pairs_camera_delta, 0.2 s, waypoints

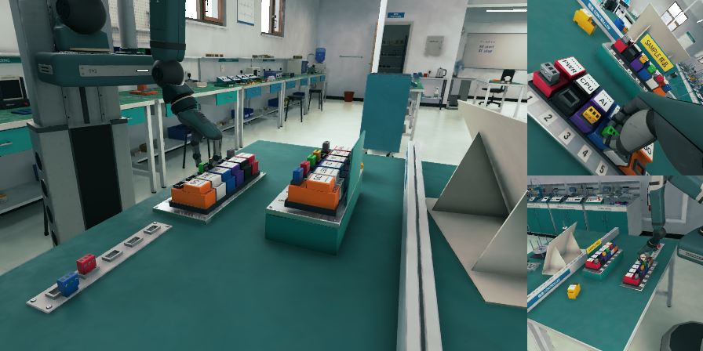R -153 -31 856, -15 94 32, 93 25 -29, 12, tips 15 33 124, 20 61 126, 4 60 125. Base. Camera 1128, 3 -94 -34

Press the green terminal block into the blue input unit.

position x=+0 y=-7 z=-2 rotation rx=+0.2 ry=-0.2 rz=+0.7 grip=+9 thumb thumb_x=+0 thumb_y=-6 thumb_z=+0 index index_x=+0 index_y=+5 index_z=+0 middle middle_x=+0 middle_y=+6 middle_z=+0 | base forward=+0 left=+0 turn_left=+0.0
